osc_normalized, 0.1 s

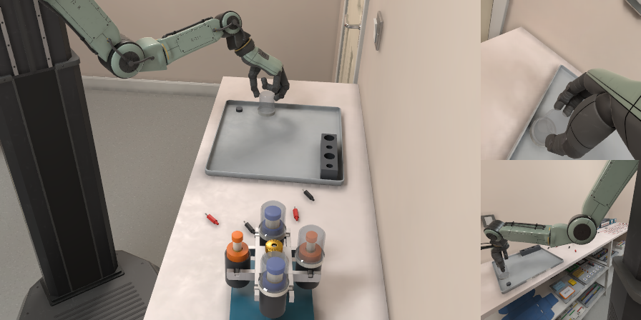R 116 649 75, 0 1 -100, 66 75 1, 45, tips 20 23 149, 31 87 150, 8 87 150, -13 48 79. Base. Camera 1317 -233 883, -68 44 -58, 54 84 0

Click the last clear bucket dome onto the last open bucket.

[0.003, -0.005, 0.037, 0.000, 0.000, 0.000, 0.52, 0.003, 0.039, -0.020, -0.001, -0.021, -0.010, -0.003, -0.022, -0.011, 0.000, 0.000, -0.006, 0.000, 0.000, 0.000]
